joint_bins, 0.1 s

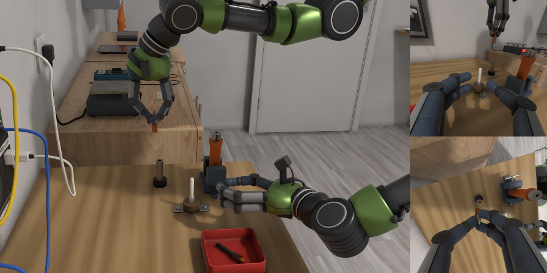R joints -20 27 71 -16 -65 -157, 655 -48 176, -7 -5 -100, -100 4 6, 0, tips 0 -8 145, 12 8 146, -12 1 144. L joints 2 -9 63 101 -67 -34, 495 76 78, 91 -39 -10, -40 -92 -2, 25, tips 0 22 145, 12 -21 146, -12 -20 146. Torso joints 706. Camera 543 773 491, 0 -92 -40, -100 -1 4

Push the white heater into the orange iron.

128 128 128 128 128 128 0 128 128 128 128 128 128 128 128 128 118 137 114 145 136 116 51 128 128 128 128 128 128 128 128 128 128
